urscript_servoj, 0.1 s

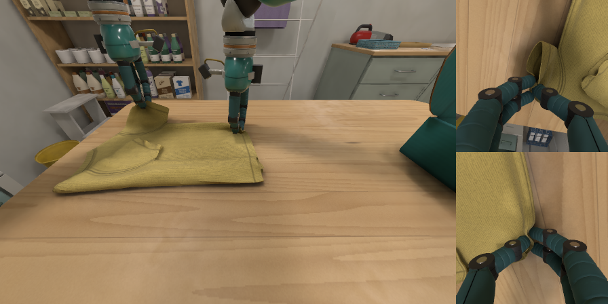R joints 92 28 -83 69 -91 78 -107, 522 -20 18, -3 1 -100, 98 -22 -3, 0, tips 0 -11 146, 12 5 148, -12 5 148. L joints 86 50 -72 73 -92 84 -127, 565 214 62, -2 0 -100, -98 -20 2, 0, tips 0 8 146, 12 -4 147, -12 -4 147. Torso joints 469. Base. Head 0 40. Camera 192 0 209, 77 0 -64, 0 -100 0
servoj([1.6086, 0.4828, -1.4435, 1.2102, -1.5812, 1.3567, -1.8683]) # right
rq_move(255) # right
set_thumb([0.000, -0.011, 0.146]) # right
set_index([0.012, 0.005, 0.148]) # right
set_middle([-0.012, 0.005, 0.148]) # right
servoj([1.4935, 0.8716, -1.2631, 1.2734, -1.5977, 1.4731, -2.2250]) # left
rq_move(255) # left
set_thumb([0.000, 0.008, 0.146]) # left
set_index([0.012, -0.004, 0.147]) # left
set_middle([-0.012, -0.004, 0.147]) # left
set_torso([0.469])
set_base([0.000, 0.000, 0.0000])
set_head([0.0001, 0.6979])

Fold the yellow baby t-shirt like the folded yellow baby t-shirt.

servoj([1.6072, 0.4827, -1.4457, 1.2119, -1.5835, 1.3543, -1.8656]) # right
set_thumb([0.000, 0.003, 0.140]) # right
set_index([0.012, -0.003, 0.143]) # right
set_middle([-0.012, -0.004, 0.143]) # right
servoj([1.4949, 0.8719, -1.2625, 1.2734, -1.5976, 1.4739, -2.2250]) # left
set_thumb([0.000, -0.003, 0.141]) # left
set_index([0.012, 0.007, 0.143]) # left
set_middle([-0.012, 0.004, 0.143]) # left
set_base([0.000, 0.000, 0.0001])
